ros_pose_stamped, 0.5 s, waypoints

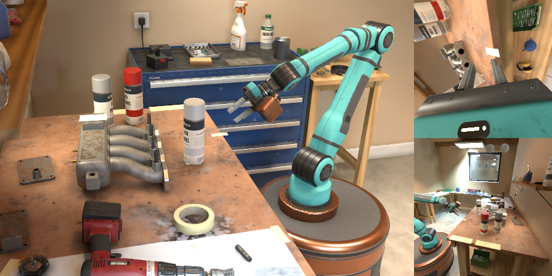R 443 131 951, 81 8 -58, -58 -4 -82, 36. Base. Camera 819 1645 1614, -16 -88 -44, -99 17 2
pose: {position: {x: 0.4430, y: 0.1307, z: 0.9513}, orientation: {x: -0.653, y: 0.602, z: -0.307, w: 0.342}}
gripper: {position: 0.0355}
base: {forward: 0.0000, left: 0.0000, turn_left: 0.000}

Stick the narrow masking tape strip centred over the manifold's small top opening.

pose: {position: {x: 0.4332, y: 0.1297, z: 0.9458}, orientation: {x: -0.655, y: 0.599, z: -0.309, w: 0.340}}
